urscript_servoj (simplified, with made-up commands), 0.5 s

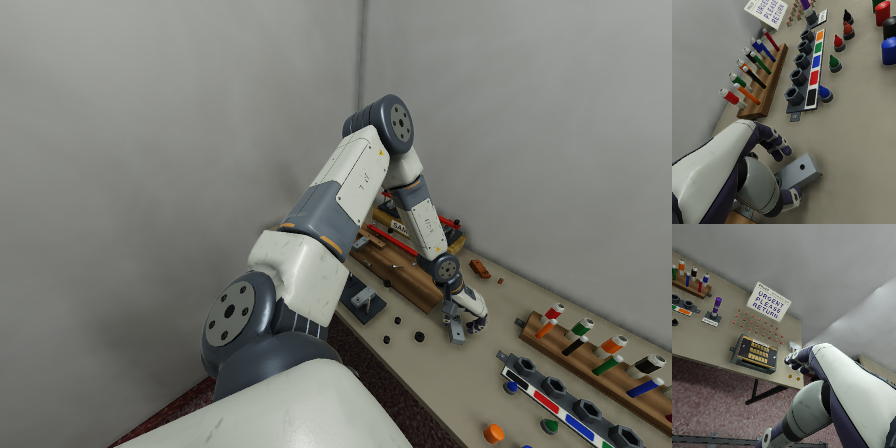R joints -50 83 104 110 96 -106 14, 340 -497 433, 0 0 -100, 100 0 0, 96, tips 15 -12 123, 21 106 124, 4 106 125, -13 107 122, -28 104 102. L joints -59 143 12 109 -36 -8 148, 518 249 38, 0 0 -100, -80 60 0, 42, tips 15 -18 124, 24 -75 126, 6 -75 126, -10 -40 66, -21 -39 60. Torso joints 739. Base. Head 67 36. Camera 84 80 610, 32 74 -59, 92 -40 0
right: servoj([-0.8731, 1.4473, 1.8225, 1.9170, 1.6709, -1.8574, 0.2364])
right: rq_move(0)
right: set_thumb([0.015, -0.012, 0.123])
right: set_index([0.021, 0.106, 0.124])
right: set_middle([0.004, 0.106, 0.125])
right: set_ring([-0.013, 0.107, 0.122])
right: set_little([-0.028, 0.104, 0.102])
left: servoj([-1.0287, 2.4907, 0.2101, 1.9087, -0.6198, -0.1446, 2.5804])
left: rq_move(144)
left: set_thumb([0.015, -0.018, 0.124])
left: set_index([0.024, -0.075, 0.126])
left: set_middle([0.006, -0.075, 0.126])
left: set_ring([-0.010, -0.040, 0.066])
left: set_little([-0.021, -0.039, 0.060])
set_torso([0.739])
set_base([0.000, 0.000, 0.0000])
set_head([1.1642, 0.6304])

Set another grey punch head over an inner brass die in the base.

right: servoj([-0.8740, 1.4453, 1.8212, 1.9192, 1.6708, -1.8552, 0.2364])
left: servoj([-1.0993, 2.4662, 0.2514, 1.8790, -0.5244, -0.1586, 2.4520])
left: rq_move(196)
left: set_thumb([0.015, -0.028, 0.125])
left: set_index([0.024, -0.064, 0.126])
left: set_middle([0.006, -0.064, 0.126])
set_base([0.000, 0.000, 0.0002])
set_head([1.1631, 0.6304])
